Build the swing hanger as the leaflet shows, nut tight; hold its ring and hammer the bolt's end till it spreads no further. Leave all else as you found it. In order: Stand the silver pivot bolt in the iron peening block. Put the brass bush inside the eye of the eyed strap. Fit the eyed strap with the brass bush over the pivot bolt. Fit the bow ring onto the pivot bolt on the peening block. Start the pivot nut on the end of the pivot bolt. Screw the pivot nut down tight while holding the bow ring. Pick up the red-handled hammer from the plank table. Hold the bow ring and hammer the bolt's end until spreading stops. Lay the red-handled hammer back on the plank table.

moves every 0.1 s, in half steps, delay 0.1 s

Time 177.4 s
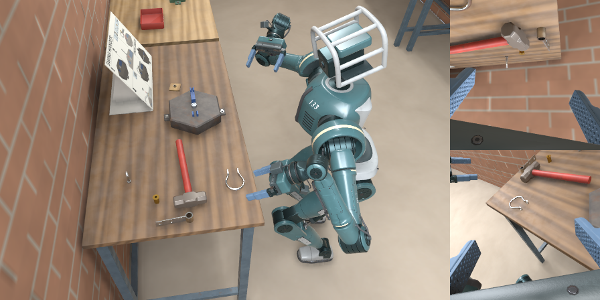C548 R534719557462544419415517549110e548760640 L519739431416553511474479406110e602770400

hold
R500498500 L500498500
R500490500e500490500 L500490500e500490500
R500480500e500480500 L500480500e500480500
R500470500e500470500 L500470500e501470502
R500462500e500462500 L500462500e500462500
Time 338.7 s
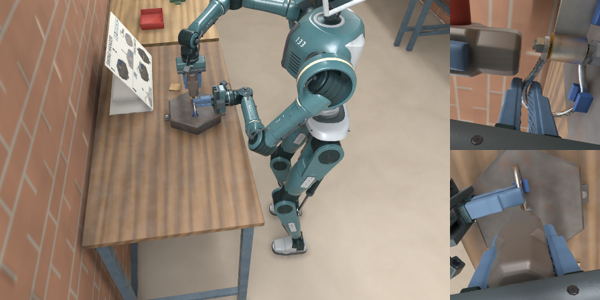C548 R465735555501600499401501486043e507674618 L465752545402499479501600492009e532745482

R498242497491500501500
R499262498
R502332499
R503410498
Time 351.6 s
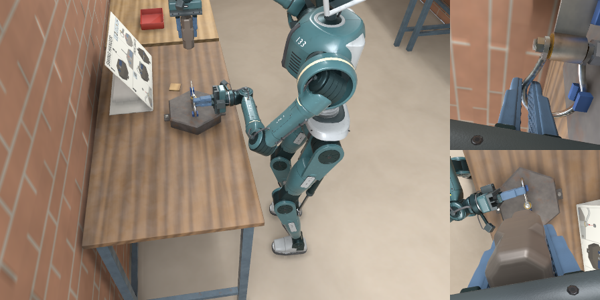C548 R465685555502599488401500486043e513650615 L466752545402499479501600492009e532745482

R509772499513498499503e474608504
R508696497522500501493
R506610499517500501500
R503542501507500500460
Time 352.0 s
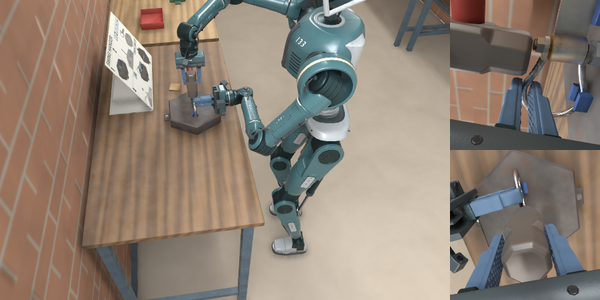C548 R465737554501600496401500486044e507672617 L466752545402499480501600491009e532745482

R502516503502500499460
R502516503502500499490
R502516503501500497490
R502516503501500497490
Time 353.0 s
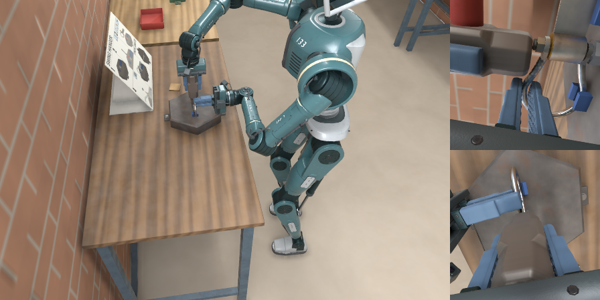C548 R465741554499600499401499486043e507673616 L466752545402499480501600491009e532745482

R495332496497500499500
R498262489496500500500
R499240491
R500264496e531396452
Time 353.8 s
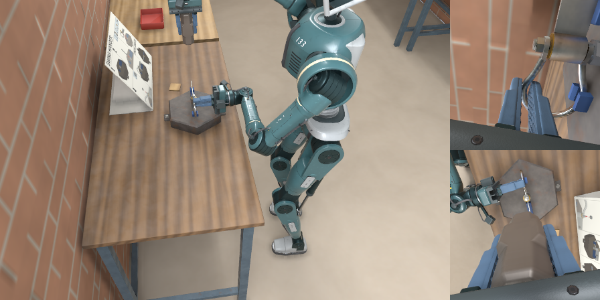C548 R466676553501600496401500485043e514645607 L466752545402499479501600492009e532745482

R499690503e476578548
R501774502502500499510e469618545
R505764504504500500503e474616523
R507702507506500501494e482590502
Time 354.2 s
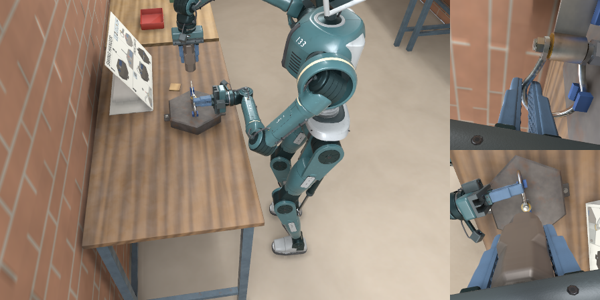C548 R465715553501600496401500486047e509662616 L466752545402499479501600491009e532745482

R509620506e491554496
R505550504503498498460
R505520504502500496460
R505516504501500494490
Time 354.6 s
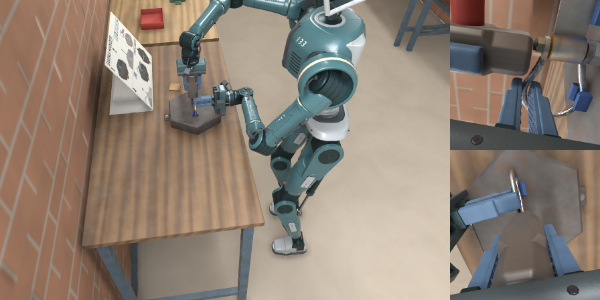C548 R465741554498600498401498486043e507673616 L466752545402499480501600491009e532744482

R505516504501500494490
R505516504502500496490
hold
hold
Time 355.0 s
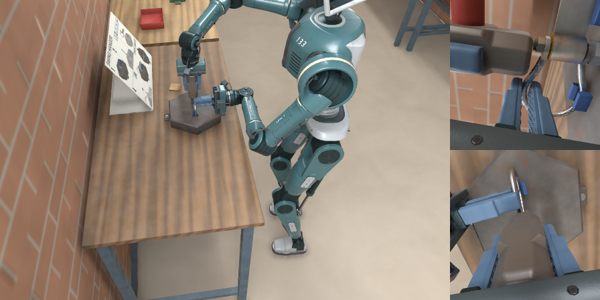C548 R465741554499600499401499486043e507673616 L466752545402499480501600491009e532745482

hold
hold
R503474505
R502422503
R494332494498500501500
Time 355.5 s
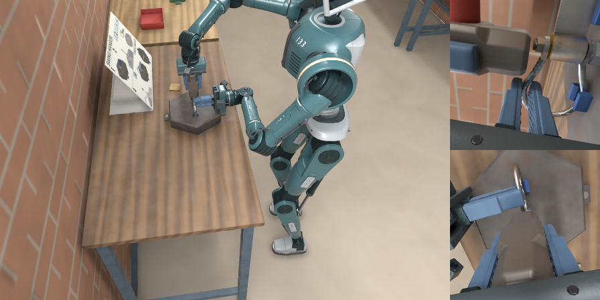C548 R466738555501600499401501486043e507673616 L465752545402499479501600492009e532745482

R498260489497500502500
R499242491
R500262496500500500500e532396449
R502332499e524426452
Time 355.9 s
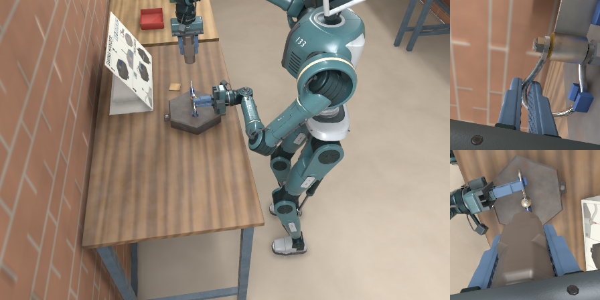C548 R465691554501600497401500486043e511654614 L465752545402499479501600491009e532745482

R502410499e515464472
R500502500e500502500
R500580500e492530529
R498688501e477578550
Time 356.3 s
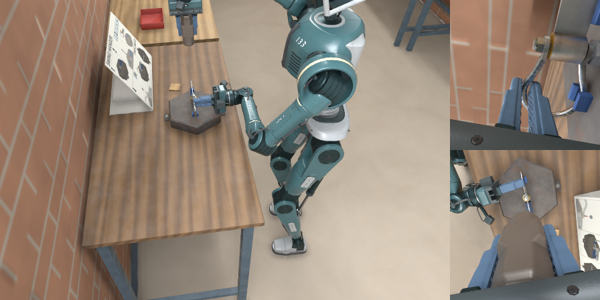C548 R466681553500600497401500486043e514646608 L466752545402499479501600492009e532745482

R501774502500500500510e467618546
R508768505502500499503e473616524
R509710506504500500492e483590503
R506620506e491554496
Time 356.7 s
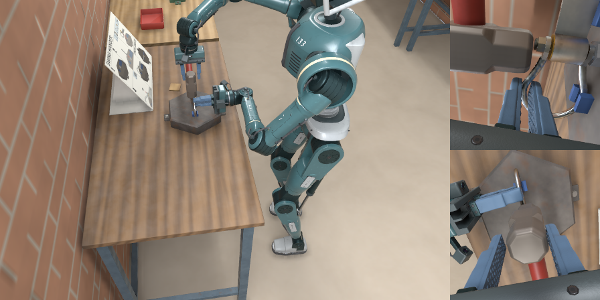C548 R465727554500600498401500486048e508667616 L465752545402498480500600491009e532744482

R508556505502498496490e496528498
R504522502502500496490
R504516502502500496490
hold
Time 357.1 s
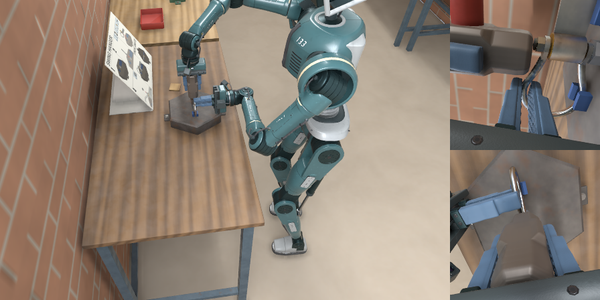C548 R465741554499600499401499486043e507673616 L466752545402499480501600491009e532745482

hold
R502474503
R502422503
R495332496496500500500
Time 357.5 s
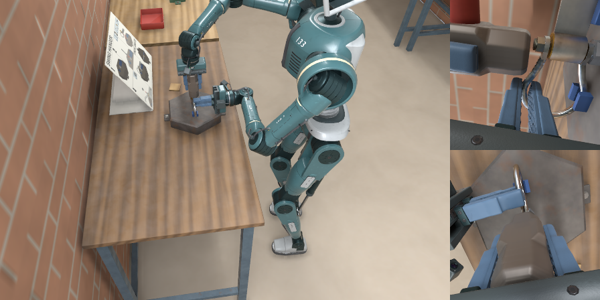C548 R466738555501600499401501486043e507672616 L465752545402499479501600492009e532745482

R496268490491500501500
R497238492
R501260497
R501330497
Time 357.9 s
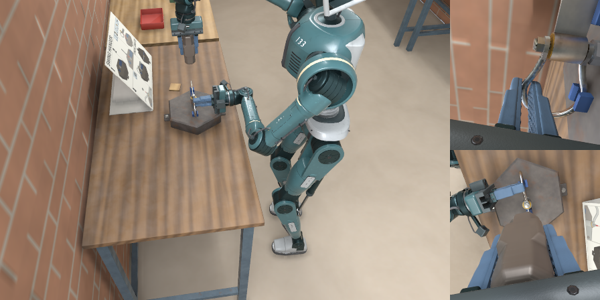C548 R465698554501600495401501486043e511655615 L465752545402499479501600491009e532745482

R502414499
R500502500e501500502
R500580500e493530530
R501688502e478576549
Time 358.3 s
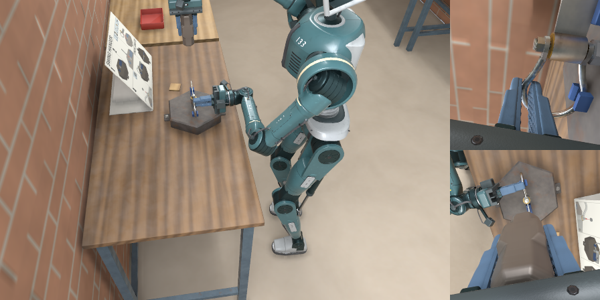C548 R466681553501600495401500485043e513646609 L466752545402499480501600492009e532745482

R501774502502500499510e471614544
R505768504506500499503e474614519
R507706507510500501494e483590499
R508620505e490550492
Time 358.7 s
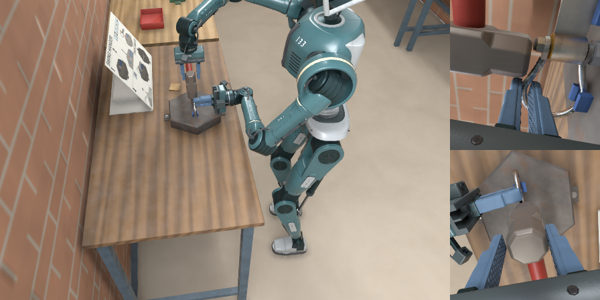C548 R465732554500600497401500486043e508667617 L466752545402499480501600491009e532744482

R505552504503500498490e496520493
R504518502502500496460e500510500
R505516504502500496490e499508498
R503516505501500497490
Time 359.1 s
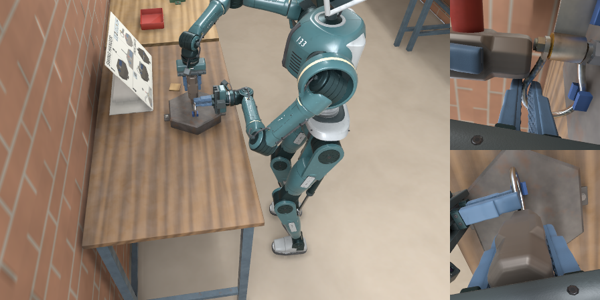C548 R465741554499600499401499486043e507673616 L466752545402499480501600491009e532744482

R503516505501500497490
hold
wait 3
R502496503500500496500
R503478508495500496500
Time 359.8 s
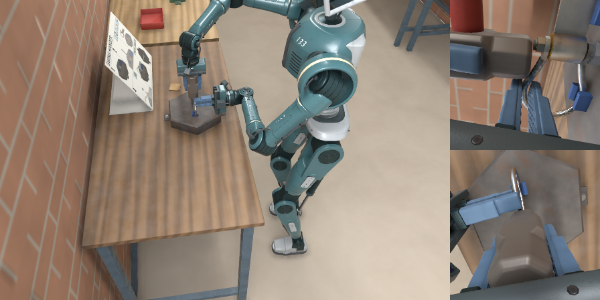C548 R465741554499600499401499486043e507673616 L466752545402499480501600491009e532745482

R499472524493500497500
R494472536494500499500
R493482542496500500500
R494488536496500500500
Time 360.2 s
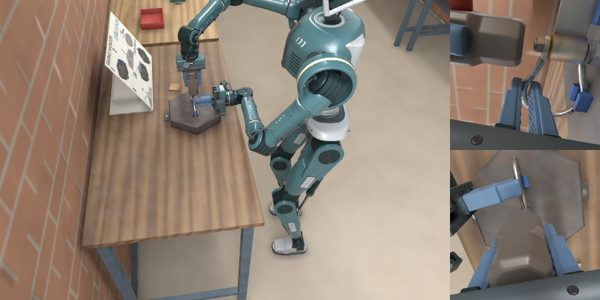C548 R465738559502600494401501486043e509673622 L465752545402499479501600491009e532745482

R497490521
R499490506
hold
hold
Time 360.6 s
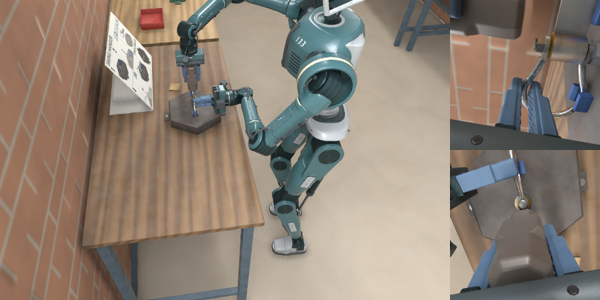C548 R464738564502600492401501486043e510673626 L465752545402499479501600491009e532745482

R504436465
R505374433
R505322443
R501292483
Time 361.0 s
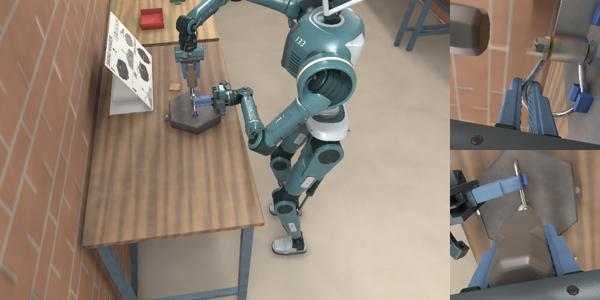C548 R465730559502600492401501486043e509667621 L465752545402499479501600491009e532745482

R498266504501502502500e525398461
R499284503e528408447
R501402497500500500500e516458473
R500548500500500500500e497518518
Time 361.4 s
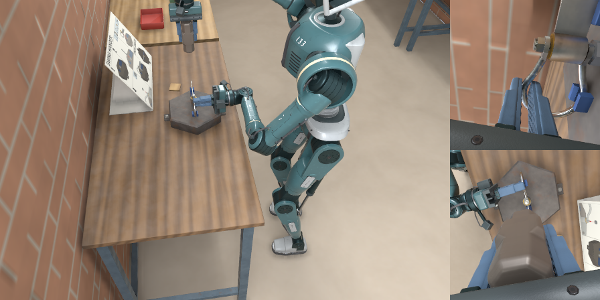C548 R465680555501600493401500486043e513647612 L465752545402499479501600491009e532744482

R496694505e478582551
R499780503500500500510e471618548
R507768500507498500503
R508702502514500500495
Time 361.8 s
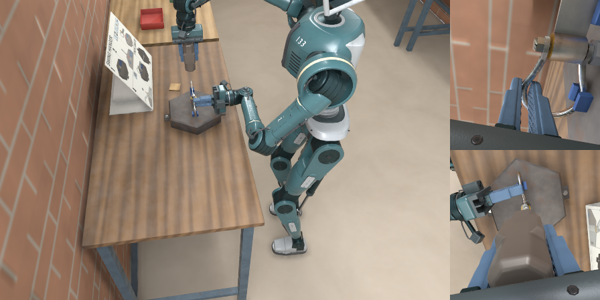C548 R465715554501600492401500486046e510662619 L465752545402499479501600491009e532744482

R510624501512500500500
R504556502506500499460
R505524504502500496460
R505522504502500496490
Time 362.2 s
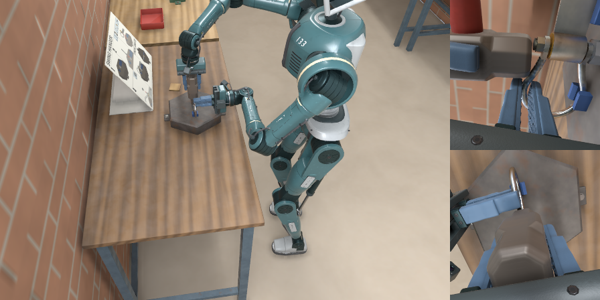C548 R465740554499600498401498486043e507673616 L466752545402499480501600492009e532744482

R505522504502500496490
R505522504502500496490
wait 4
R503480505
R503426505501500497500
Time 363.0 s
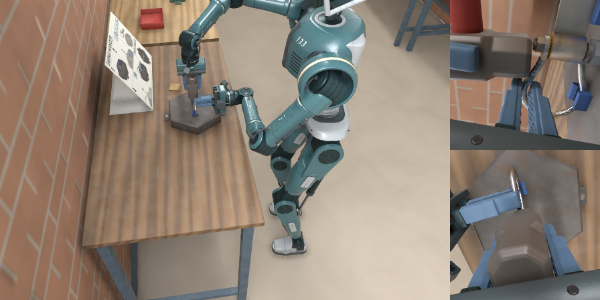C548 R465740554499600498401499486043e507673616 L466752545402499480501600492009e532744482

R494334501487500498500
R496256500478500499500e528404518
R497238502484500501500e530394491
R500266500e526402458
